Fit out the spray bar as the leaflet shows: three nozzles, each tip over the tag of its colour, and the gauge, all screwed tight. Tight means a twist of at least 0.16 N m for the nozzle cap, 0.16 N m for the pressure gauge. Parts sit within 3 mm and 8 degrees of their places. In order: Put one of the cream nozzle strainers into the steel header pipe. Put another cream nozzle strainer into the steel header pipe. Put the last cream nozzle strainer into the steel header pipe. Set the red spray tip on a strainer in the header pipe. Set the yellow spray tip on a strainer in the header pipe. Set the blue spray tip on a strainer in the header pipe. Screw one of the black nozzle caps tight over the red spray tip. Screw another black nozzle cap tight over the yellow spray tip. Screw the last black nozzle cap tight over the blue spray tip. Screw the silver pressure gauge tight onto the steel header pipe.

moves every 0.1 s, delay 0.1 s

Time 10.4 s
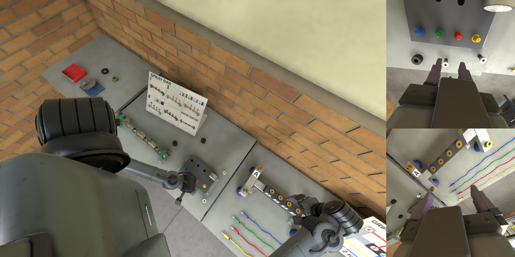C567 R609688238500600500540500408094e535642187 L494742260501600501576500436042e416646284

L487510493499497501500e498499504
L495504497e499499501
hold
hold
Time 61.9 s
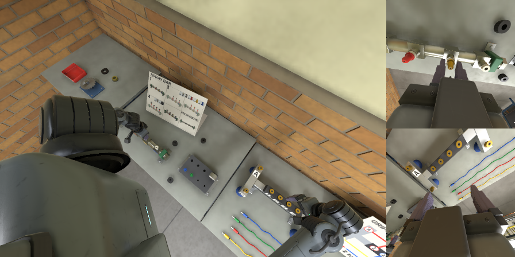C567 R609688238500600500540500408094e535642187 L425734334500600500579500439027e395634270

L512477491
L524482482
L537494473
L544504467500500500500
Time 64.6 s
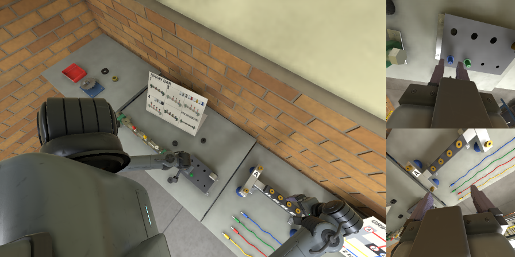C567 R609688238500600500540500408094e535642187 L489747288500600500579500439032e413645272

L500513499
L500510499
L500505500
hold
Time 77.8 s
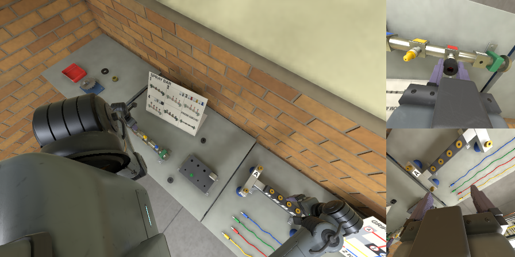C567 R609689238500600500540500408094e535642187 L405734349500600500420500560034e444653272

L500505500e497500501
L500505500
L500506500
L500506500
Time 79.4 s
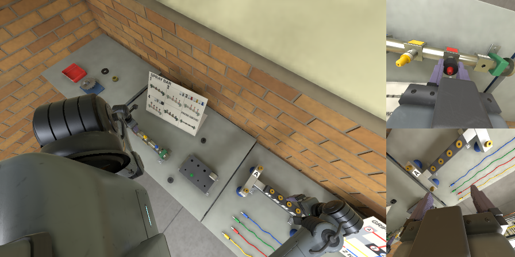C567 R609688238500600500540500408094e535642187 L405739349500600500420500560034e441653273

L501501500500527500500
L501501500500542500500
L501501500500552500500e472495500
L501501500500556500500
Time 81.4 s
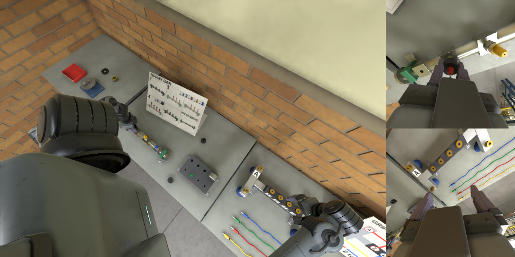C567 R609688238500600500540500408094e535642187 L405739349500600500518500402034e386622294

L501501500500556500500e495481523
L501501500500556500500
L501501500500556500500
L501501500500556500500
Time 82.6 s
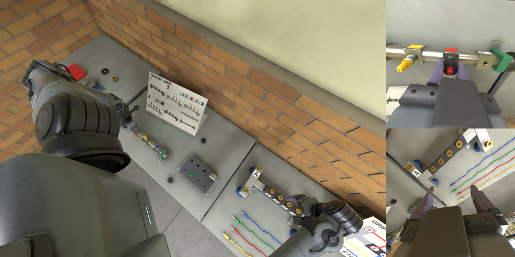C567 R609689238500600500540500408094e535642187 L405739349500600500435500576034e390598329

L501501500500533500514
L501501500500518500500
hold
hold
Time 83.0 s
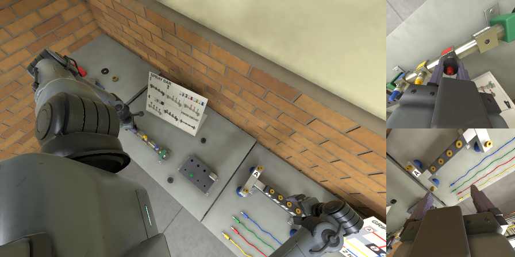C567 R609688238500600500540500408094e535642187 L405739349500600500482500598034e394596334

L501501500500500500500
hold
hold
hold
L500500500500486500500
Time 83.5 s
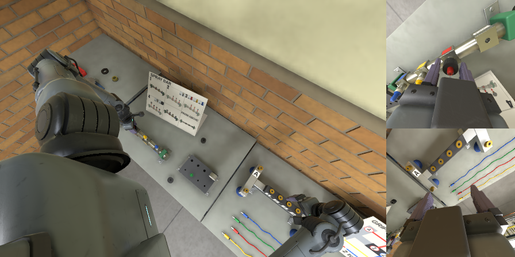C567 R609688238500600500540500408094e535642187 L405739349500600500483500598048e394596334

L500500500500472500500
L499500499500460500500e488507485
L500500500500449500500
L500500500500445500500
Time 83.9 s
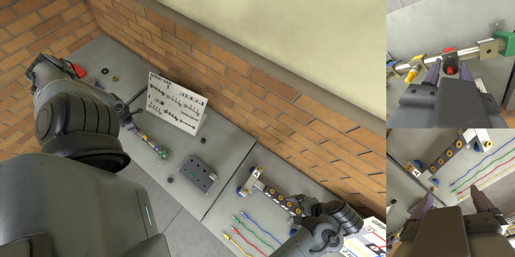C567 R609688238500600500540500408094e535642188 L405739349500600500447500585048e391597331

L500500500500445500500e486514474
L499501500500445500500
L499501499500445500500
L501500500500445500500
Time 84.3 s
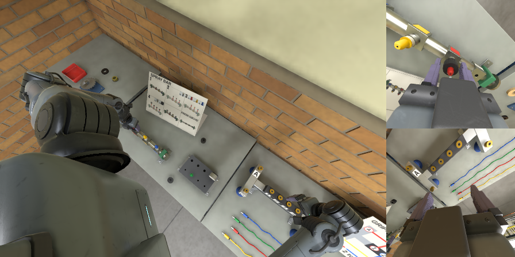C567 R609689238500600500540500408094e535642187 L405739349500600500401500515048e385603319

L501500500500445500500
L500500500500446500500e497521471
L500500500500446500500
L500501500500445500500
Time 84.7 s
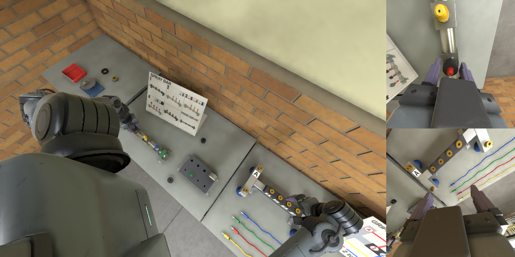C567 R609689238500600500540500408094e535642187 L405739349500600500424500435048e383611307

L500501501500445500500
L500500500500445500500
L500500500500445500500
L500500500500445500500
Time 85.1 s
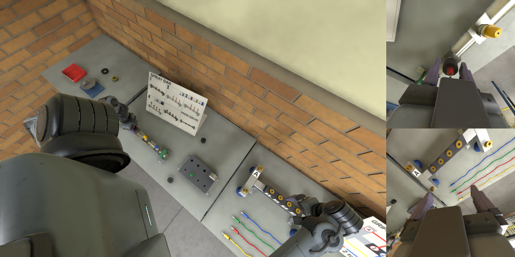C567 R609688238500600500540500408094e535642187 L405739349500600500510500400048e387623293

L501500500500445500500e516523478
L501501500500446500500
L500501500500445500500
L500500500500445500500
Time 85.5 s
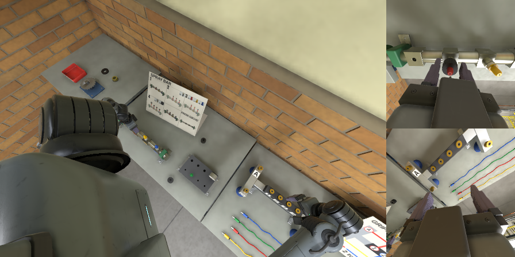C567 R609689238500600500540500408094e535642187 L405739349500600500582500442048e394633284

L500500500500446500500
L500500500500445500500
L500500501500445500500
L500501500500445500500
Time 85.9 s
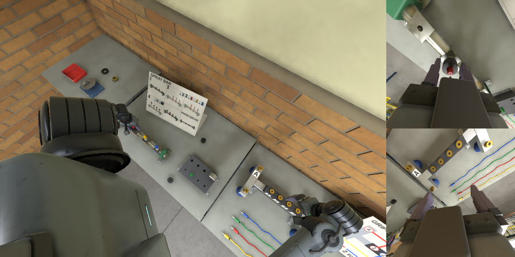C567 R609689238500600500540500408094e535642187 L405739349500600500599500513048e402639279

L500501500500445500500
L500500500500446500500
L500500501500445500500
L500500500500445501500
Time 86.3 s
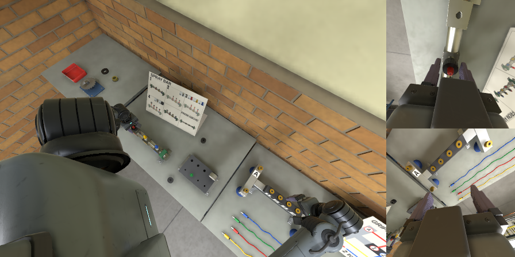C567 R609689238500600500540500408094e535642187 L405739349501600500546499589048e420648274

L501500500500446501500
L500500501500445500500
L500500501500445500500
L500499501500445501500
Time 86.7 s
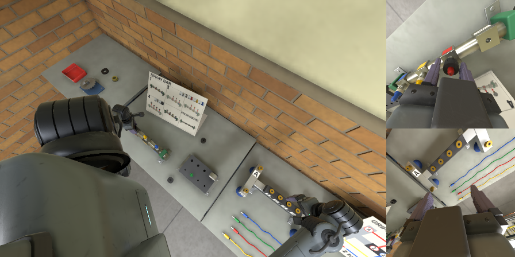C567 R609689238500600500540500408094e535642187 L405740349501600500473500596048e432652273

L500499501500447501500
L499500501500457501500
L499500501500468501478
L499499501500483501500
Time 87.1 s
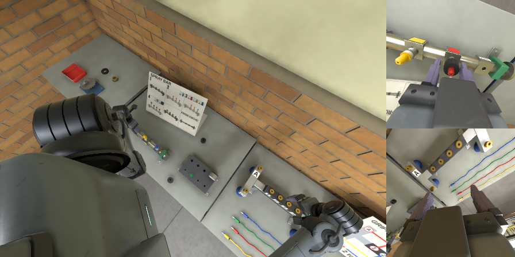C567 R609689238500600500540500408094e535642187 L406740349501600500413501549048e444653274

L500499501500495501500
hold
hold
hold
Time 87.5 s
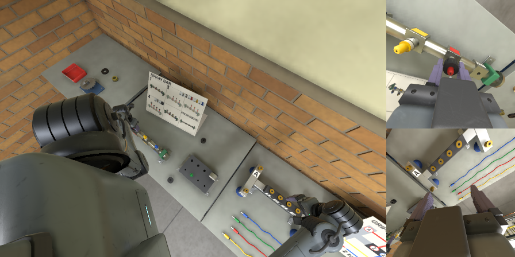C567 R609689238500600500540500408094e535642187 L405739349500600500406500534034e445654274

hold
hold
L501501500500514500490e492500498
L501501500500528500500
L501501500500541500500
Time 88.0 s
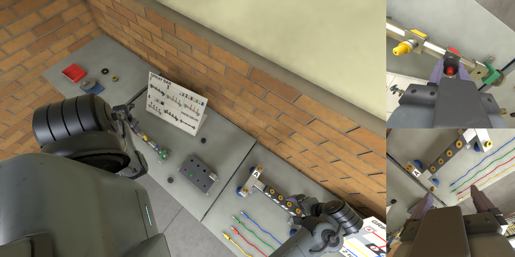C567 R609689238500600500540500408094e535642187 L405739349500600500409500542034e444654274

L501501500500551500500e475497498
L501501500500555500500
L501501500500556500500
L501501500500556500500e466491502
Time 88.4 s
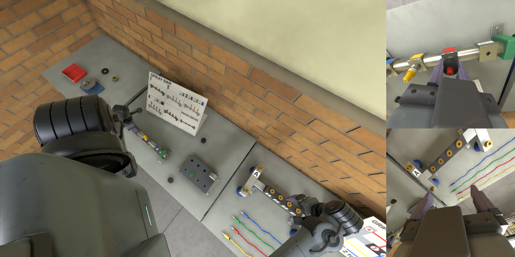C567 R609688238500600500540500408094e535642188 L405739349500600500460500592034e434652273

L501500500500556500500
L501500500500555500500
L501500500500555500500
L501500500500555500500
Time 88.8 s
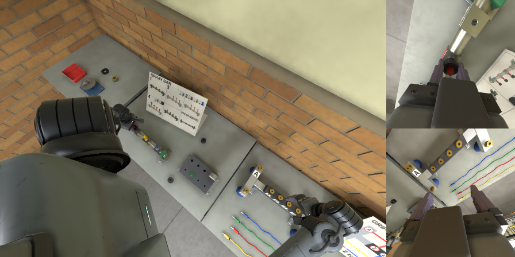C567 R609689238500600500540500408094e535642187 L405739349500600500543500590033e419648274

L501500500500555500500
L501500500500555500500
L501500500500555500500
L501500500500555500500
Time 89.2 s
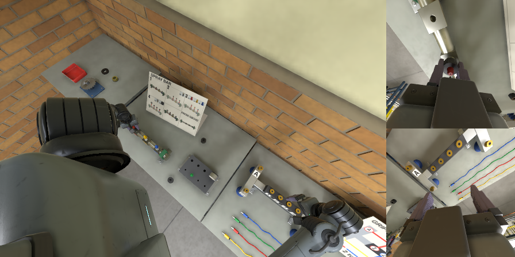C567 R609689238500600500540500408094e535642187 L405740349500600500597500526033e405641278

L501500500500555500500
L501500500500555500500
L501500500500555500500
L501500500500555500500
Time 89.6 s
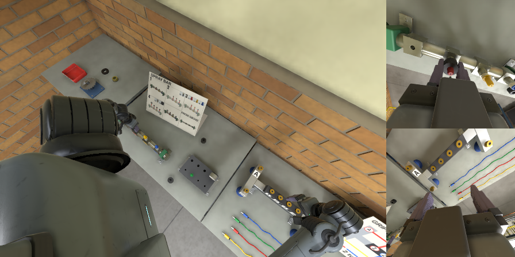C567 R609689238500600500540500408094e535642187 L405740349500600500583500444033e394632285

L501500500500555500500
L501500500500555500500
L501500500500555500500
L501500500500555500500
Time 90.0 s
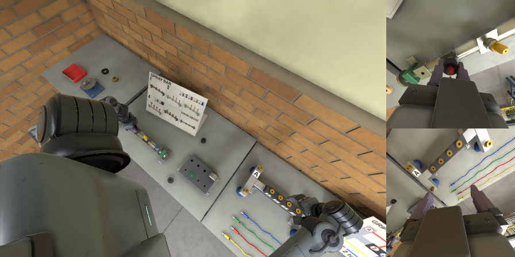C567 R609689238500600500540500408094e535642187 L405740349500600500501500400033e385619298

L501500500500555500500
L501500500500555500500e497481524
L501500499500555500500
L501500499500555500500
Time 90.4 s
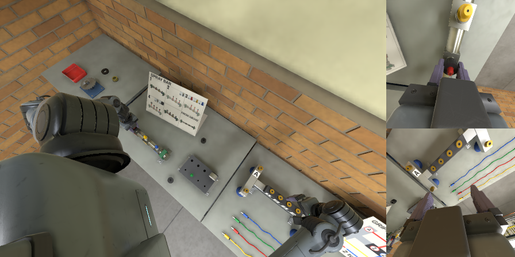C567 R609689238500600500540500408094e535643187 L405740349500600500425500434033e383610309

L501500499500555500500
L501500499500555500500
L501500499500555500500
L501500499500555500500e510486523
